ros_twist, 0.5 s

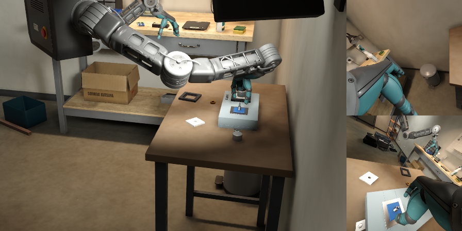R 520 -489 100, -3 1 -100, 1 100 1, 34, tips 16 13 125, 15 81 126, 7 44 67, -10 41 61. L 631 188 187, 0 0 -100, -100 0 0, 96, tips 15 12 123, 21 -106 124, 4 -106 125, -13 -107 122. Base. Camera -580 -1599 740, 52 74 -42, 82 -57 1

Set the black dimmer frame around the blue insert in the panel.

right_twist: {linear: {x: -0.013, y: 0.177, z: 0.068}, angular: {x: -0.01, y: -0.01, z: 0.37}}
right_gripper: {position: 0.063}
right_thumb: {thumb_x: -0.001, thumb_y: -0.011, thumb_z: 0.001}
right_index: {index_x: 0.000, index_y: 0.012, index_z: 0.000}
right_middle: {middle_x: -0.002, middle_y: 0.000, middle_z: 0.009}
right_ring: {ring_x: 0.000, ring_y: 0.000, ring_z: 0.005}
left_twist: {linear: {x: 0.000, y: 0.000, z: 0.000}, angular: {x: 0.00, y: 0.00, z: 0.00}}
left_gripper: {position: 0.096}
left_thumb: {thumb_x: 0.000, thumb_y: 0.000, thumb_z: 0.000}
left_index: {index_x: 0.000, index_y: 0.000, index_z: 0.000}
left_middle: {middle_x: 0.000, middle_y: 0.000, middle_z: 0.000}
left_ring: {ring_x: 0.000, ring_y: 0.000, ring_z: 0.000}
cmd_vel: {linear: {x: 0.000, y: 0.000}, angular: {z: 0.000}}
